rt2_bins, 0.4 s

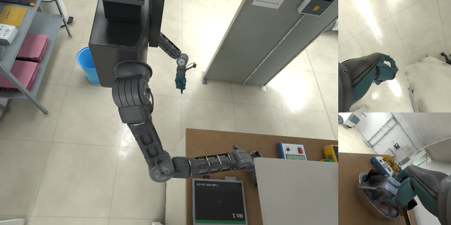R 690 -417 950, 42 -22 -88, 91 16 39, 33, tips 15 20 125, 21 72 125, 4 64 126, -12 65 121. L 348 136 721, 13 -90 -41, 7 -40 91, 0, tips 33 -78 94, 29 -110 121, 6 -40 64, -10 -37 59. Base. Camera 77 -578 1910, 13 42 -90, 99 0 15

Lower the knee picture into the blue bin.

0 128 128 128 128 128 128 179 128 128 128 128 128 128 128 122 128 128 124 128 128 128 128 128 128 128 255 128 128 128 128 128 128 128 128 128 128 128 128 128 128 128
